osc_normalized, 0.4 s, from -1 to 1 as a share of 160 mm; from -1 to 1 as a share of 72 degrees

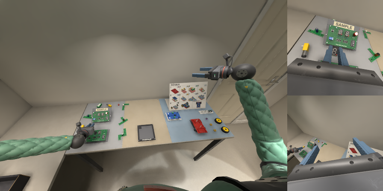R 674 -432 532, 74 58 -34, 61 -79 -1, 110. L 637 389 97, 88 -2 -48, -2 -100 0, 18. Base. Camera 143 -9 840, 74 -8 -67, -11 -99 0

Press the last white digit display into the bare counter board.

[0.002, -0.002, -0.001, 0.000, 0.000, 0.000, -1.00, -0.223, -0.102, -0.220, 0.005, 0.066, 0.002, 1.00, 0.000, 0.000, 0.000]
